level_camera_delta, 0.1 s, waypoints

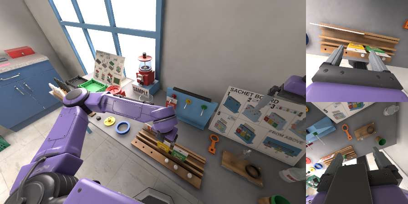R 407 262 209, 0 100 0, 71 0 -70, 94. L 58 464 239, 11 98 18, 85 0 -52, 77. Base. Camera 608, 0 69 72, 100 0 0

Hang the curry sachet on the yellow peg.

R500500500 L504524497500500500500 B500500500
